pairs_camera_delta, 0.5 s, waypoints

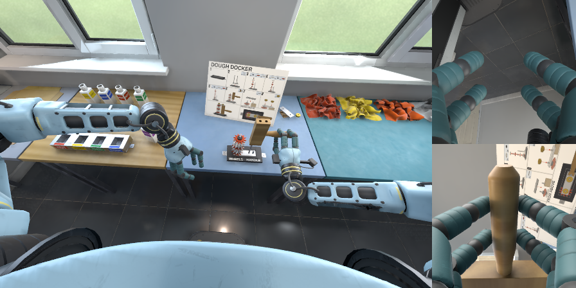R 255 -34 578, 7 -82 56, 0 57 82, 19, tips 18 -17 131, 19 18 131, -19 18 131, -19 -17 130. L -82 86 526, 35 70 62, 55 -69 47, 35, tips 18 25 132, 19 -26 131, -19 -26 131, -19 26 131. Base. Camera 704, 0 -56 -83

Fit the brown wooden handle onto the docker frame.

R: position x=+19 y=-38 z=+25 rotation rx=-0.1 ry=-0.1 rz=+0.1 grip=-15 thumb thumb_x=+0 thumb_y=+14 thumb_z=-5 index index_x=+0 index_y=-24 index_z=-11 middle middle_x=+0 middle_y=-24 middle_z=-12 ring ring_x=+0 ring_y=+23 ring_z=-10 | L: position x=+0 y=+0 z=+0 grip=-1 index index_x=+0 index_y=-1 index_z=+0 middle middle_x=+0 middle_y=+0 middle_z=+0 ring ring_x=+0 ring_y=+0 ring_z=+0 | base forward=+0 left=+0 turn_left=+0.0
